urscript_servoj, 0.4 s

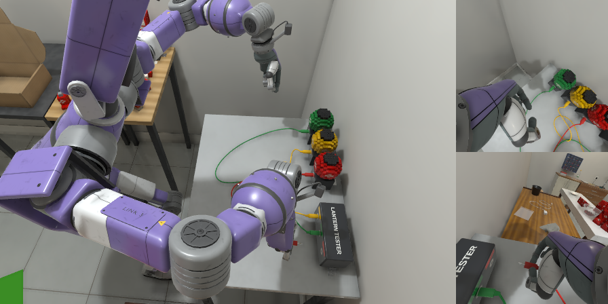R joints 136 25 -121 93 -96 91 -2, 560 -175 63, 29 7 -95, -28 -95 -16, 1, tips 16 35 106, 20 55 108, 7 45 62, -10 43 55. L joints 123 71 -77 109 -86 85 -61, 510 250 203, 9 -73 -68, -30 -67 68, 9, tips 17 -30 106, 17 -65 108, 6 -43 74, -10 -40 66. Torso joints 342. Base. Camera 430 -422 823, -6 58 -81, 100 8 -2
servoj([2.3678, 0.4431, -2.1086, 1.6245, -1.6681, 1.5872, -0.0379]) # right
rq_move(253) # right
set_thumb([0.016, 0.035, 0.106]) # right
set_index([0.020, 0.055, 0.108]) # right
set_middle([0.007, 0.045, 0.062]) # right
set_ring([-0.010, 0.043, 0.055]) # right
servoj([2.1517, 1.2332, -1.3420, 1.9003, -1.5030, 1.4866, -1.0677]) # left
rq_move(232) # left
set_thumb([0.017, -0.030, 0.106]) # left
set_index([0.017, -0.065, 0.108]) # left
set_middle([0.006, -0.043, 0.074]) # left
set_ring([-0.010, -0.040, 0.066]) # left
set_torso([0.342])
set_base([0.000, 0.000, 0.0000])

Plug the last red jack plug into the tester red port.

servoj([2.3061, 0.4171, -2.1390, 1.4858, -1.7436, 1.4750, -0.2038]) # right
rq_move(255) # right
set_thumb([0.017, 0.045, 0.101]) # right
set_index([0.021, 0.044, 0.101]) # right
set_middle([0.007, 0.044, 0.063]) # right
set_ring([-0.010, 0.042, 0.056]) # right
